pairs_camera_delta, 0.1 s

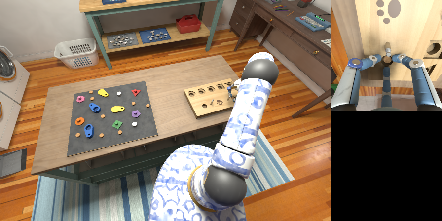R 442 -87 911, -1 53 85, 18 -84 52, 30, tips 0 -23 147, 19 12 147, -20 12 147. Base. Camera 774, 0 -53 -85

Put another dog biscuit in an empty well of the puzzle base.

position x=+0 y=-2 z=-3 grip=+1 thumb thumb_x=+0 thumb_y=+0 thumb_z=+0 index index_x=+0 index_y=+0 index_z=+0 middle middle_x=+0 middle_y=+0 middle_z=+0
